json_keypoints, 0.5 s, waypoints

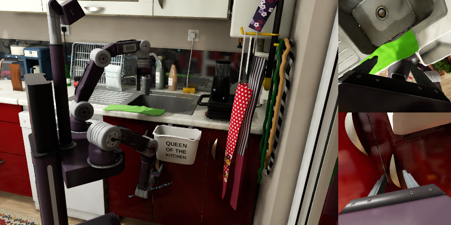R 460 72 581, 71 71 1, 71 -71 0, 55. L 425 200 1030, 0 0 -100, 0 -100 0, 110. Camera -228 -1145 1412, 50 80 -32, 85 -52 4
{"right": {"points": [375.2, -12.7, 579.9, 433.8, 98.5, 580.6, 486.5, 45.7, 580.6]}, "left": {"points": [424.7, 199.9, 1150.4, 424.7, 135.0, 1030.3, 424.6, 265.0, 1030.5]}}

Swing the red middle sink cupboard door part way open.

{"right": {"points": [386.1, 3.7, 580.0, 444.9, 114.7, 580.3, 497.5, 61.8, 580.2]}, "left": {"points": [424.8, 199.5, 1150.6, 424.8, 134.8, 1030.5, 424.8, 264.8, 1030.7]}}
